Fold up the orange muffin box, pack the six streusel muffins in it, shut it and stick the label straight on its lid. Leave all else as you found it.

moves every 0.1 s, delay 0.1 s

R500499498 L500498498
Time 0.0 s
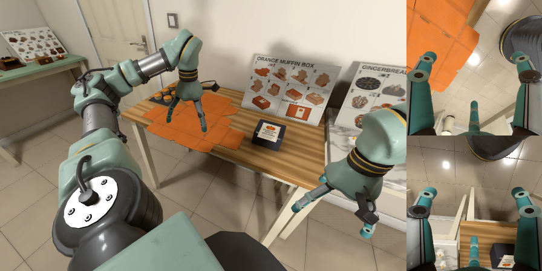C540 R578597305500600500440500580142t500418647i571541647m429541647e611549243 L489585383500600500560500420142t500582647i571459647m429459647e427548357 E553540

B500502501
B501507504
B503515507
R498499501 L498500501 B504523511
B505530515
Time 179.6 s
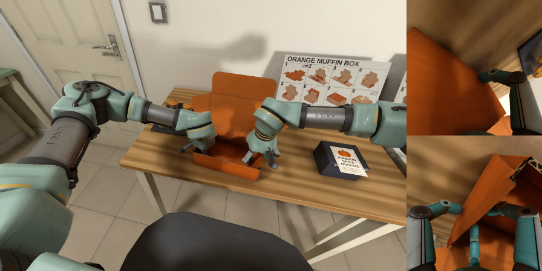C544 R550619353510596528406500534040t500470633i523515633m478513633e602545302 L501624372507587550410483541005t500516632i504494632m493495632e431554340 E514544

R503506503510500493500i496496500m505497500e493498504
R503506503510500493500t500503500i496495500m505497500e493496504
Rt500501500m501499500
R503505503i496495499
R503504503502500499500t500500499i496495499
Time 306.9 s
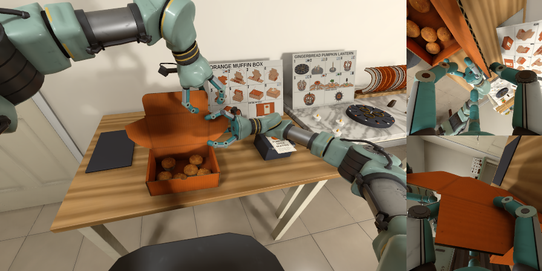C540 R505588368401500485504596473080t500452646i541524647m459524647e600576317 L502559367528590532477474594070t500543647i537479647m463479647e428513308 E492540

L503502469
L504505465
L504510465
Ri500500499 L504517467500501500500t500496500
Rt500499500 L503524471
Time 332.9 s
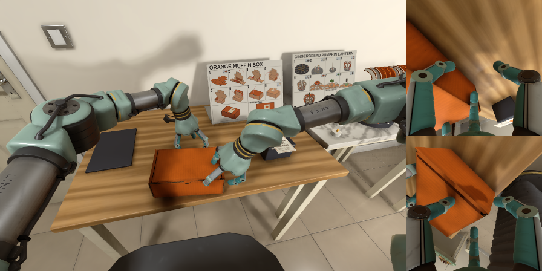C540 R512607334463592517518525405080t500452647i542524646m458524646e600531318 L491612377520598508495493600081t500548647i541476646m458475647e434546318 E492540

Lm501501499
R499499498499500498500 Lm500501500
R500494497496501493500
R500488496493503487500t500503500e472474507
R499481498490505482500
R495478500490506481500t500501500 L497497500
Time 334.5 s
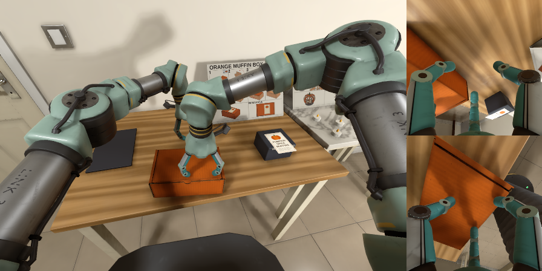C540 R498602339499600505506505400080t500452647i542524646m458524646e564517326 L491601385520598508496493600080t500548647i541476646m458476646e445541318 E492540

R499511499
R499510499
Ri499499501
hold
hold
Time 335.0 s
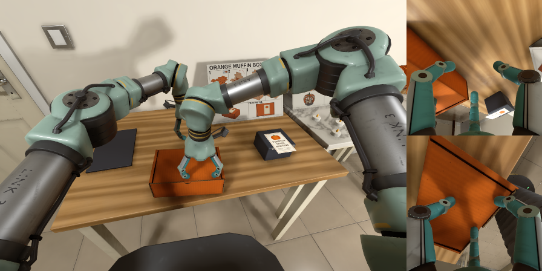C540 R498605340499600505506505400080t500452647i543524646m459524646e562519328 L491601385520598508496493600080t500548647i541476646m458476646e445542318 E492540

hold
Ri497499501m499501501
R501504499t500505500i495497501m504498501 L499497498t500495500i496503500m505502500
R501496499t500512500i489494501m510494501 L496489498t500488500i490507500m511506500
R501485499t500512500 L493478498t500488500
R500472500t500512500i489495500m511494500 L489466498t500488500i490506500m510506500
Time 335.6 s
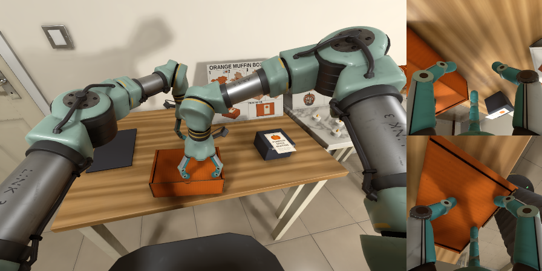C540 R498605340500600504506504400069t500460647i539522647m462521647e563519327 L491600385520598508496493600066t500540647i535480647m464479647e445540318 E492540

R503462499501503500500t500511500i489494500m511494500 L486459494500498500500t500487500i490506500m510506500
R516467499501512500500t500505500i490494500m505497500 L480465482499490501500t500487500i490506500m510506500
R531479501500522500500t500504500i495497500m505497500 L475475468497480502500t500489500i489506500m510506500
R545491503499531501500t500501500m501500500 L469484456496470502500t500494500i495502500m504503500
R552496504498537501500t500506499i495497498m507496498e545500489 L465488449495464503500t500497500i495502500m505503500
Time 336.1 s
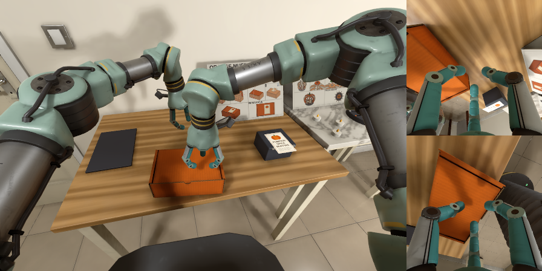C540 R503594340500600505493505400043t500472647i526515647m474515647e571513323 L484588380518598509484494599031t500522647i521488647m478488647e432530315 E492540

R556498505498539501500t500501500i499499500m501499500 L463488445494460503500t500497499i497502499m503502499
R557498504498540501500t500506498i492495497m508495497 L462488444493459503500t500492497i491506496m509505496
R557498504498540500500t500498501i500500501m499500501 L461488443493459503500t500497499i497502499m503501499e453479475
R557499504498541500500t500498501m499501501 L461488443493459503500t500502501i501500501m500500501
R557498504498541500500t500497501 L461489443493459503500i503498502
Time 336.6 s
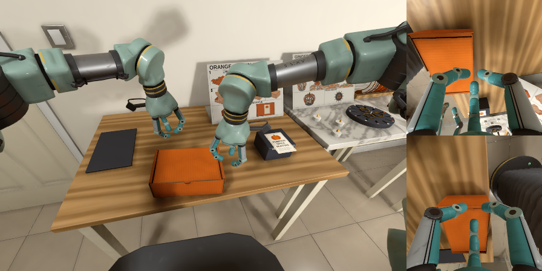C540 R525594342500600502444502417033t500475646i521512646m479512646e590514317 L470584360510599509437499578017t500516645i514492645m485491645e410522305 E492540

R556498504499540500500 L461489444493459503500
R552498503499537500500 L462489445493459503500
R544499503499532500500 L462489446493460503500
R530499502499522500500 L466490451493464503500
L471492459494470503500
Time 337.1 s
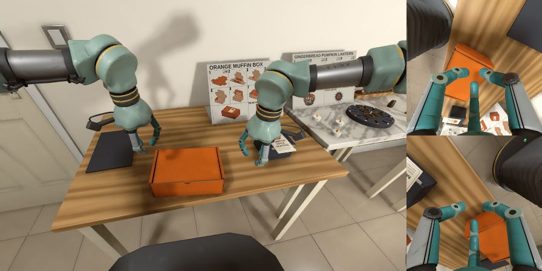C540 R544594344500600501413500451037t500473647i523513647m477513647e603516310 L456580341503600505408501539023t500520647i517490646m483490646e397517296 E492540

L481494473496480502500
hold
L496498494
hold
hold
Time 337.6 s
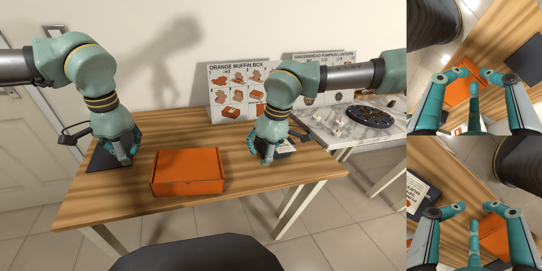C540 R548594345500600500408500461037t500473647i523513647m477513647e606517309 L448579330500600500401500512023t500520647i517490646m483490646e390516290 E492540

R500498498
hold
hold
R499498498
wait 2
R499498499 B499499500
B492493497
B481484494
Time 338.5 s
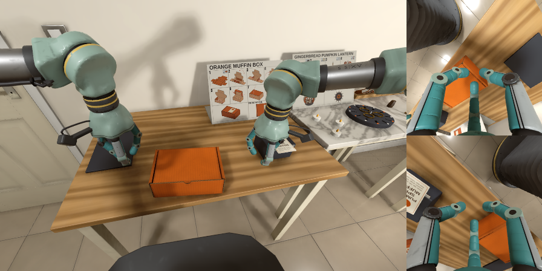C540 R548593344500600500408500460037t500473647i523513647m477513647e607517308 L449579330500600500401500512023t500520647i517490646m483490646e391516289 E492540

B472477491
B472477491
R504498496 B481484494
hold
L491504507499499499500
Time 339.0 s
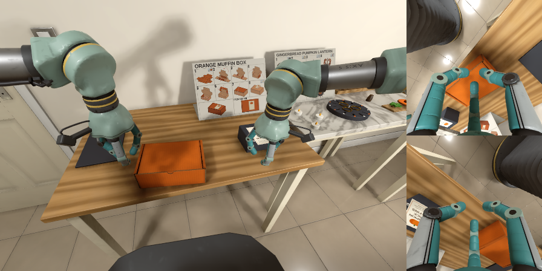C539 R547593345499600501408499460037t500473647i523513647m477513647e603517311 L448577331499600501401499513023t500520647i517490646m483490646e387516293 E492540

hold
hold
hold
L506495493
hold
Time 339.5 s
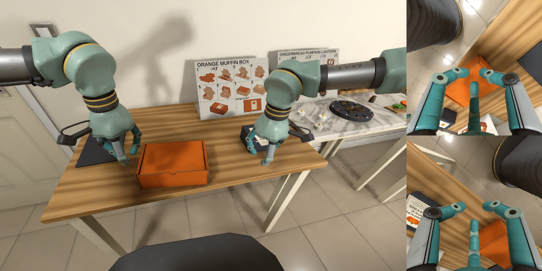C540 R548593344500600500408500461037t500473647i523513647m477513647e607517308 L449578330500600500401500512023t500520647i517490646m483490646e391516290 E492540

hold
hold
hold
hold
hold
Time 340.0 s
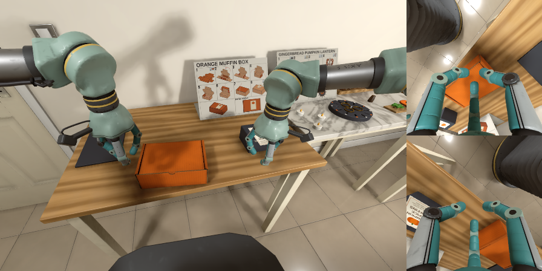C540 R548593344500600500408500460037t500473647i523513647m477513647e606517308 L448579330500600500401500512023t500520647i517490646m483490646e390516290 E492540

hold
R503498503504488497500 L501501508502511497500
R505498508507476493500 L502503517504522494500
R508497512510466491500 L503505525506531491500
R509497513511462489500 L503505528508536490500
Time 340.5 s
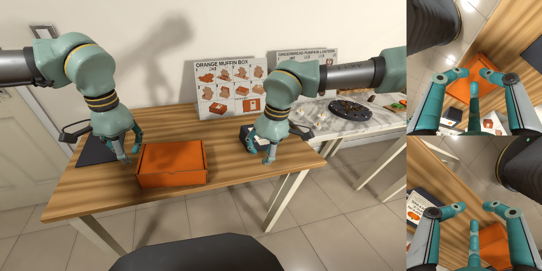C540 R549593346504600506417507444037t500473647i523513647m477513647e605515309 L449579334505600502404504528023t500520647i517490646m483490646e389518291 E492540

R510497513511460489500e501499499 L503505530508538489500
R510497513512460489500 L504505530509539489500
R511497513512460489500e510507496 L504505531509539489500
R511497513512460489500e513508494 L504506531509539489500
R511497513512460489500e515510493 L504505532509539489500
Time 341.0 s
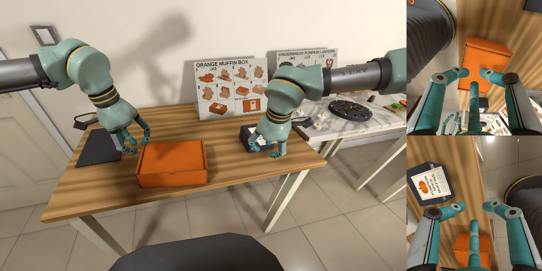C540 R553592352511596525459527413037t500473647i523513647m477513647e608516307 L451582346522597506432511572023t500520647i517490646m483490646e388525293 E492540

R511497513512460489500e519514491 L504506531509539489500
R511497513512460489500e520515489 L504506532509539490500
R512497513512460489500e523519487 L504506532509539489500
R512497514512460489500e525521485 L504505532509539489500
R512497514512460489500 L504505531508539489500
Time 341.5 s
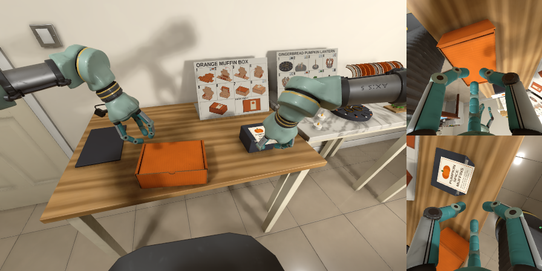C540 R558591359505589545514544411037t500473647i523513647m477513647e616521302 L453584359538593500479508597023t500520647i517490646m483490646e393532299 E492540

R512497514512460489500 L505505531509539489500
R512497513512460489500e526525480 L505506530508538490500
R512497513512460489500 L504506528508535491500
R513497513512460489500 L503504523507529492500
R513497514512460490500e521527479 L503502515505520494500
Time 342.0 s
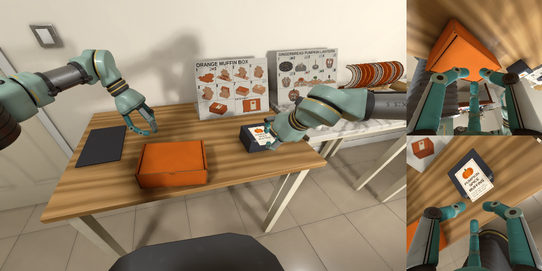C540 R562591365490582557562550439037t500473647i523513647m477513647e626530293 L455587371547587488527499596023t500520647i517490646m483490646e408537309 E492540

R513497514512460490500e518523480
R512497514512460489500e515521483 L500499501
R511496514512462490500e511514486
R508496510509472492500
R505497506
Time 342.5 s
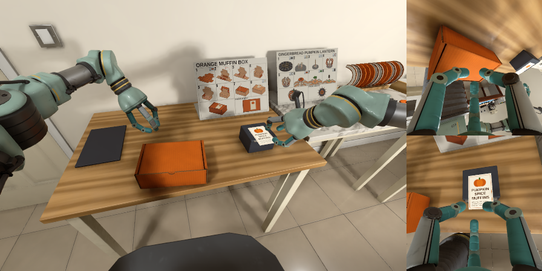C540 R565590370472576558587546482037t500473647i523513647m477513647e632537287 L455587373548586485536495593023t500520647i517490646m483490646e413538312 E492540

hold
hold
R499498499
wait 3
L499499497
R498499499
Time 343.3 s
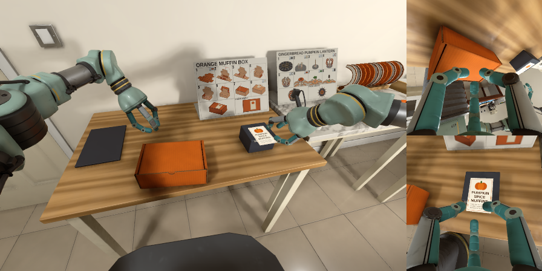C540 R566590371469575558590544492037t500473647i523513647m477513647e633538285 L455587373548586486536495593023t500520647i517490646m483490646e413538312 E492540

hold
L499498497
hold
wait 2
R499509498
R500522498
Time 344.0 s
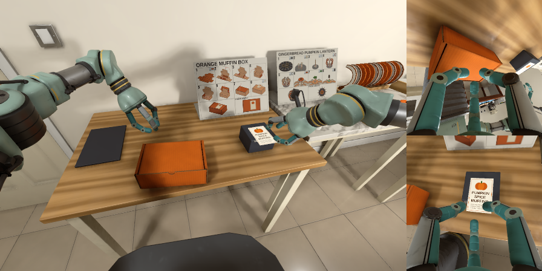C540 R566590371469575558590544492037t500473647i523513647m477513647e632538286 L455587373548586486536495593023t500520647i517490646m483490646e413538311 E492540

R500538500
R499547503
R497541512
R494529520e487512524
R493514523e486505523
